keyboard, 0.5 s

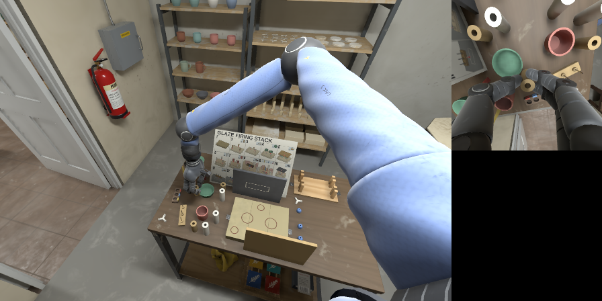R -141 801 588, -1 100 0, -50 -1 -86, 11, tips 0 -20 176, 15 7 176, -15 21 178. Base. Camera 906, 0 69 73, 100 0 0

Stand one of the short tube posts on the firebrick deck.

> d90 r12 s59 k1 q10 x11 thumb 0 4 -2 index 0 -2 -1 middle 0 -3 -2
